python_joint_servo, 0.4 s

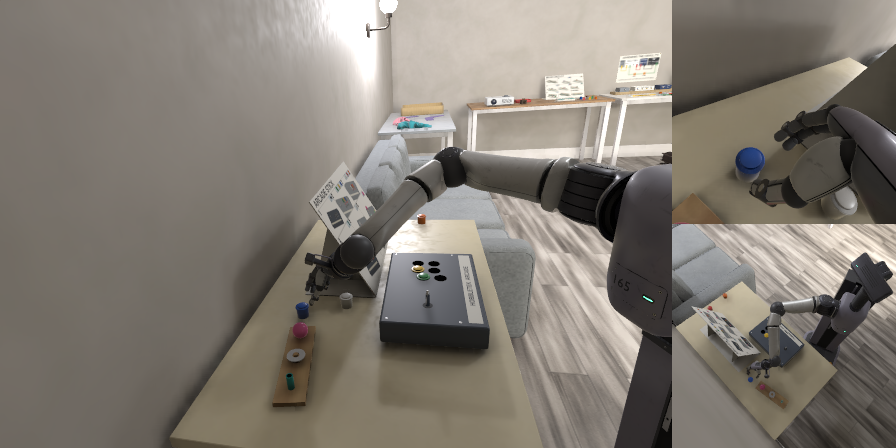R joints 102 59 54 91 45 69 -28, 581 -383 61, 52 0 -85, 0 -100 0, 44, tips 13 11 105, 20 67 105, 5 68 105, -8 34 55. Torso joints 741. Base. Camera 591 413 553, -10 -92 -37, -99 14 -9
arm.servo_j([1.774, 1.031, 0.944, 1.593, 0.778, 1.202, -0.497])
arm.gripper.move(0.044)
arm.move_thumb(0.013, 0.011, 0.105)
arm.move_index(0.020, 0.067, 0.105)
arm.move_middle(0.005, 0.068, 0.105)
arm.move_ring(-0.008, 0.034, 0.055)
torso.move(0.741)
base.move(0.000, 0.000, 0.000)

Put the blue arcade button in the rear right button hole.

arm.servo_j([1.664, 0.916, 0.937, 1.402, 0.790, 1.089, -0.469])
arm.gripper.move(0.033)
arm.move_thumb(0.013, 0.016, 0.105)
arm.move_index(0.020, 0.062, 0.105)
arm.move_middle(0.005, 0.063, 0.105)
